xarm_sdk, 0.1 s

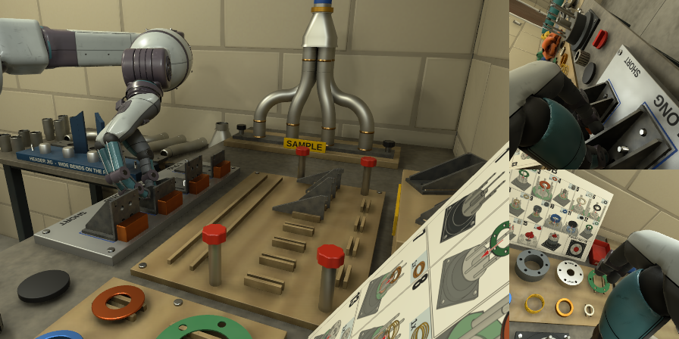R 774 -60 322, 0 0 -100, 100 -1 0, 119, tips 21 -14 152, 30 130 154, 6 130 155. L 608 324 45, 47 8 -88, -35 93 -10, 15, tips 22 -40 153, 30 -76 154, 6 -76 154. Base. Camera 1164 31 295, -66 68 -33, 71 70 2
right.set_servo_cartesian([774.0, -60.0, 321.9, -179.9, -0.1, 89.3])
right.set_gripper_position(850)
right.move_thumb(21.3, -13.6, 151.9)
right.move_index(29.9, 129.6, 153.6)
right.move_middle(5.7, 130.3, 154.5)
left.set_servo_cartesian([607.9, 324.2, 44.8, -173.3, 27.9, -156.4])
left.set_gripper_position(110)
left.move_thumb(21.7, -40.2, 153.5)
left.move_index(30.0, -75.9, 154.4)
left.move_middle(6.0, -76.2, 154.4)
base.move(0.0, 0.0, 0.0)

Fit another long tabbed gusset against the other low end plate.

left.set_servo_cartesian([607.9, 324.2, 48.4, -173.3, 27.9, -156.4])
left.set_gripper_position(106)
left.move_thumb(21.9, -40.1, 153.4)
left.move_index(30.0, -76.0, 154.3)
left.move_middle(5.6, -75.5, 154.4)
base.move(0.1, 0.0, 0.0)
